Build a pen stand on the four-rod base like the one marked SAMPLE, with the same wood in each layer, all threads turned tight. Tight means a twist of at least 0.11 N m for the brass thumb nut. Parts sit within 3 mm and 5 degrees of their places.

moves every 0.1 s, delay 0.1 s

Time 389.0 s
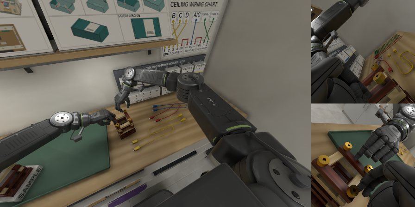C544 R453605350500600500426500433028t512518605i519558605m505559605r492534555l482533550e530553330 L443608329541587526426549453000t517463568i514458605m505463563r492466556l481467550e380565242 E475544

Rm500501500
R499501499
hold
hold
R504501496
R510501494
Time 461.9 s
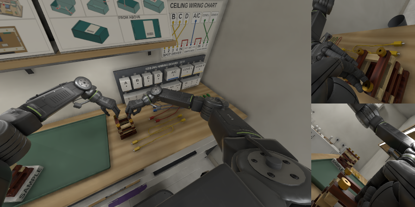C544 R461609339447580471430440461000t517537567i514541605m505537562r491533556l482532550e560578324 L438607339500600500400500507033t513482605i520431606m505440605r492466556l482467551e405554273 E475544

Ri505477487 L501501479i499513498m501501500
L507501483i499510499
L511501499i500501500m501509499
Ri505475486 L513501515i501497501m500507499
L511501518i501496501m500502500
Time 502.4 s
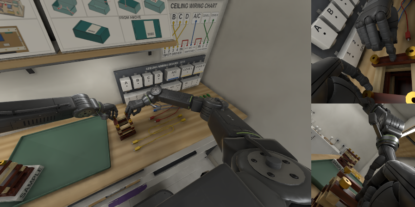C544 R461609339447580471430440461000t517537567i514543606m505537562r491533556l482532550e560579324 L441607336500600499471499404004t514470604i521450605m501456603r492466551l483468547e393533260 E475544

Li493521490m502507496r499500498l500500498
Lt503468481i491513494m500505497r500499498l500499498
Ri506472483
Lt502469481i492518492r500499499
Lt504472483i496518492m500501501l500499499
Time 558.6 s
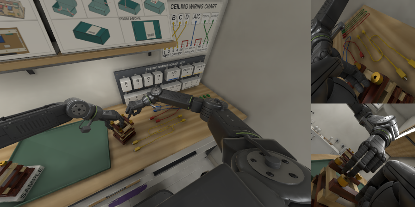C544 R461610339447580471430439461000t517537567i514544606m505537562r491533556l482532550e560579324 L448608322500600500413500451029t513482604i520440606m505440605r492466555l482467550e386549254 E475544

hold
hold
L500496501e501494501
L500491501
R500515498 L501487501
R499515498 L501486501
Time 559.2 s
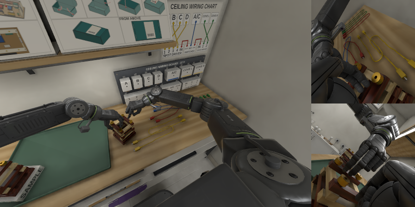C544 R461610339447580471430439461000t517537567i514544606m505537562r491533556l482532550e560579324 L448606322500600500413500451029t513482604i520440606m505440605r492466555l482467550e385547254 E475544

R499514497 L500489501
R499514497 L500493501
R499513497
R499513497
R499512496
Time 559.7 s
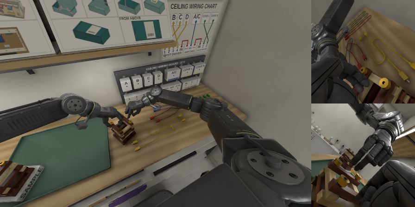C544 R461610339447580471430440461000t517537567i514543605m505537562r491533556l482532550e560579324 L448602322500600500413500451029t513482604i520440606m505440605r492466555l482467550e385545253 E475544

R499511496
R500509497
R501507498
R502504499i506474485
R503501499
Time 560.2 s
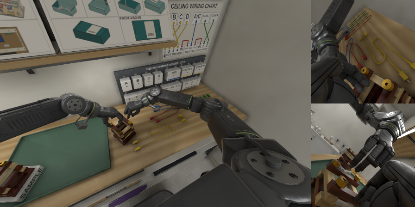C544 R460610337447580471430440461000t517537567i514540605m505537562r491533556l482532550e560579323 L448602322500600500413500451029t513482604i520440606m505440605r492466555l482467550e386545253 E475544

R503497499i506476485
R502494498i506477485
R501488498i501497498
R500488498i498508505
Ri498509505
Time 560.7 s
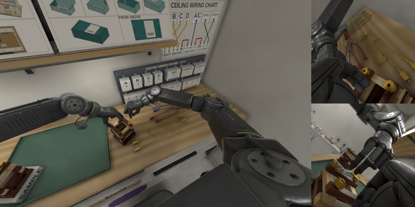C544 R460608336449581471429441461000t517535568i517526598m505537562r491533556l482532550e561578323 L448602321500600499413500451029t513482604i520440606m505440605r492466555l482467550e385545251 E475544

Ri499507503
Ri499503501
Ri500502501
hold
hold
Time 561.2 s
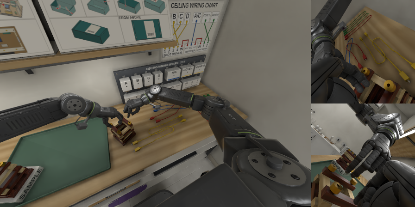C544 R460606337449581471429441461000t517537568i515537604m505537562r491533556l482532550e561577323 L449602321500600500413500451029t513482604i520440606m505440605r492466555l482467550e385545252 E475544

Ri499502501
hold
R501500499 L500499497
hold
L501499497
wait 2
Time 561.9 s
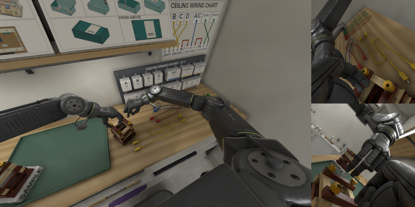C544 R461606337449581471429441461000t517537567i515539604m505537562r491533556l482532550e562577323 L449602320500600500413500451029t513482604i520440606m505440605r492466555l482467550e385544251 E475544

hold
R500489499 L500498499
R500479499 L500497499
R501472499
R501472499e503485504
R501479499
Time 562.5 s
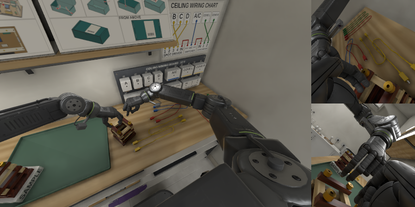C544 R461601337449581472429441461000t517537567i515539604m505537562r491533556l482532550e562575324 L449601320500600500413500451029t513482604i520440606m505440605r492466555l482467550e385544251 E475544

L500499499
hold
hold
hold
R496505495500496500500 L502499496500496500500
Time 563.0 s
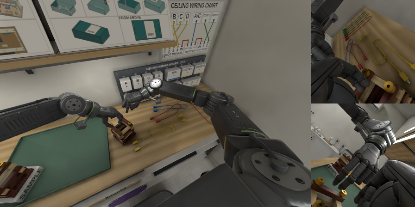C544 R461596337449581472429441461000t517537567i515539604m505537562r491533556l482532550e563572324 L449601320500600500413500451029t513482604i520440606m505440605r492466555l482467550e385544251 E475544

R493510492500491500500 L503499494500491500500
R491514490500488500500 L505499492500485501500
R491513490500488500500 L506499491500481501500
R494509492 L507499489501479500500e501479496
R497505495500495500500 L508499488501478500500
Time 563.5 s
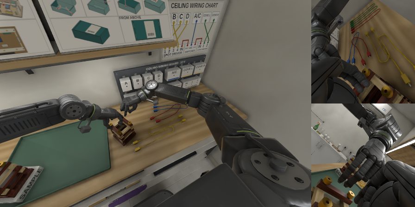C544 R458601334453581465435441453000t517537567i515539604m505537562r491533556l482532550e557574325 L450601318499600499423499437029t513482604i520440606m505440605r492466555l482467550e385541250 E475544

L508498488500478500500
R500500498 L508498488500478500500
L507499490500481500500
L505499492501484500500
L504499495
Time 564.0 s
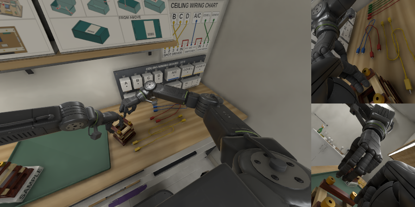C544 R458601333454581464436441451000t517537567i515539604m505537562r491533556l482532550e554575325 L453601314499600500444499417029t513482604i520440606m505440605r492466555l482467550e385534249 E475544

L502499497500495500500
hold
hold
hold
R500507499 L500507499
R500515499 L500514499
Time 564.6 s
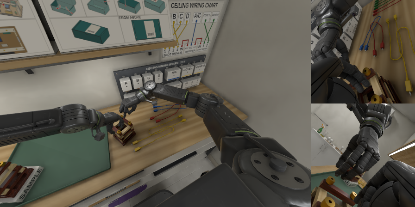C544 R458601333454581464436441451000t517537567i515539604m505537562r491533556l482532550e555575325 L453601313499600500450499413029t513482604i520440606m505440605r492466555l482467550e385534249 E475544

R500519499 L500519499
R500517499 L500518499
R500511499 L501513498
R500506498501501500500
hold
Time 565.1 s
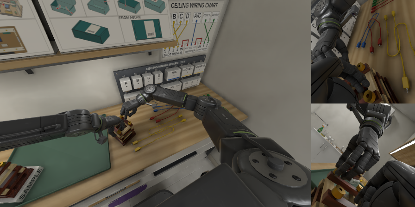C544 R457607333454581463436441451000t517537567i515539604m505537562r491533556l482532550e553578324 L453607313499600500450499413029t513482604i520440606m505440605r492466555l482467550e385538250 E475544

hold
hold
hold
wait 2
R501502499
R501505499
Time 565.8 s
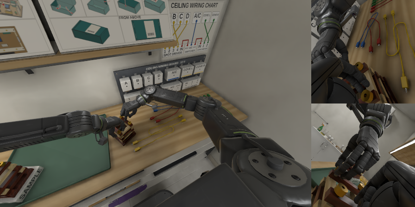C544 R457608333453581465436441451000t517537567i515539604m505537562r491533556l482532550e554578324 L454608313499600500450499413029t513482604i520440606m505440605r492466555l482467550e385539250 E475544

R500507499
R500508499
R500509499i500501500
R500511499i500501500
R499512499i500501500 L499500500500500499500
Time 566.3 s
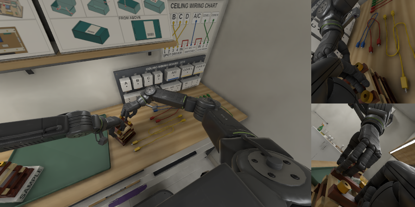C544 R457610334453581465436441451000t517537567i514541605m505537562r491533556l482532550e553579324 L453608314499600500450499413029t513482604i520440606m505440605r492466555l482467550e385539251 E475544

R499512498
R499513498i500499500
R498513498
hold
R497513497 L499500500
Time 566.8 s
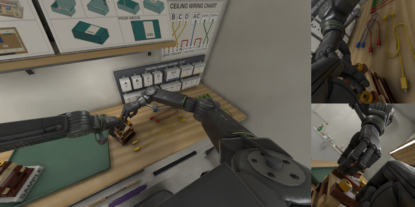C544 R457610334452580464436440451000t517537567i514545606m505537562r491533556l482532550e552580324 L453608314500600500450500413029t513482604i520440606m505440605r492466555l482467550e384539251 E475544

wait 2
R496513497i501494498 L498500501
R496514497i501493498 L498500502
Ri502490497
Ri502489496
R495514496i502488496 L498500501
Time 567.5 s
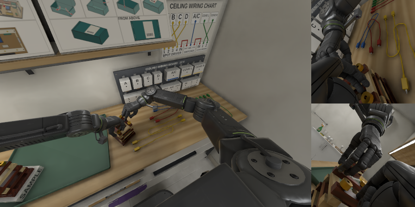C544 R457610335452580464437440451000t517537567i514546606m505537562r491533556l482532550e552580324 L453608315500600500450500413029t513482604i520440606m505440605r492466555l482467550e384539251 E475544

Ri502488496 Le501496501
Ri502487495
Ri502486495
hold
Ri503485495
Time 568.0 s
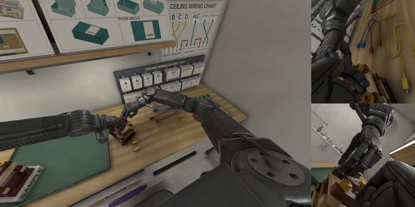C544 R457611335452580464437440451000t517537567i514545606m505537562r491533556l482532550e552580324 L453608315500600500450500413029t513482604i520440606m505440605r492466555l482467550e385538252 E475544

Ri502486495 L497500501
Ri502486494 L497501501
Ri501486494
Ri503485494
Ri503483493 L498500501
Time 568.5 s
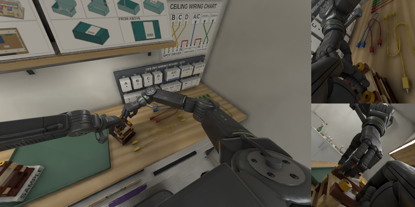C544 R457610335452580464437440451000t517537567i514545606m505537562r491533556l482532550e552580324 L453608315500600500450500413029t513482604i520440606m505440605r492466555l482467550e385538252 E475544

hold
Ri503483493
Lt500497500i500504500m500502500
Ri503482492 Lt500495500i500506500m500504500
Li500506500m500504500
Ri503481492 Lt500496500i500506499m500504500
